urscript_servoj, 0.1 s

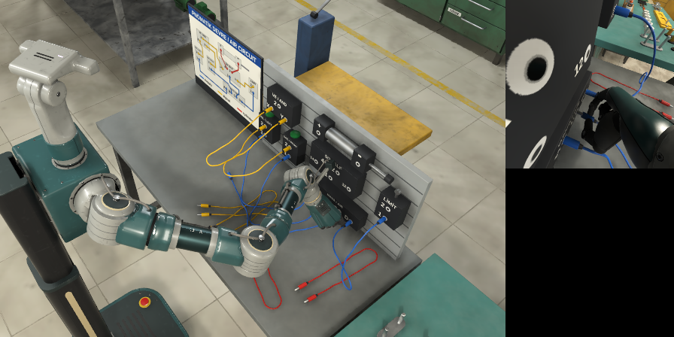R joints 67 43 -80 74 40 -79 137, 676 -313 45, 40 16 -90, 1 -99 -17, 0, tips 19 36 106, 21 56 108, 7 46 63, -10 43 55, -22 42 51. Torso joints 680. Base. Camera -76 -871 1277, 41 53 -74, 79 -61 0
servoj([1.1644, 0.7479, -1.4014, 1.2909, 0.6954, -1.3804, 2.3892])
rq_move(255)
set_thumb([0.019, 0.036, 0.106])
set_index([0.021, 0.056, 0.108])
set_middle([0.007, 0.046, 0.063])
set_ring([-0.010, 0.043, 0.055])
set_little([-0.022, 0.042, 0.051])
set_torso([0.680])
set_base([0.000, 0.000, 0.0000])

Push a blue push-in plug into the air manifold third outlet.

servoj([1.1694, 0.7472, -1.3987, 1.2853, 0.6984, -1.3811, 2.3804])
set_thumb([0.020, 0.047, 0.100])
set_index([0.021, 0.045, 0.101])
set_base([0.000, 0.000, -0.0008])
